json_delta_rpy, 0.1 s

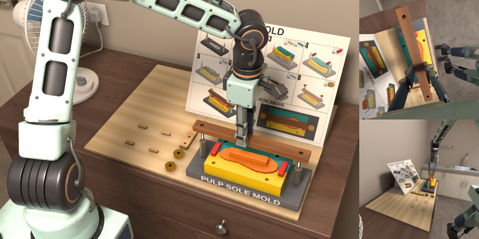R 409 -250 163, -1 0 -100, -100 4 1, 29. Base. Camera -317 -475 896, 65 36 -67, 42 -90 -8

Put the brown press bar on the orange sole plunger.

{"arm": {"position": {"x": 0.3, "y": 0.1, "z": -0.6}, "grip": 0.15}}
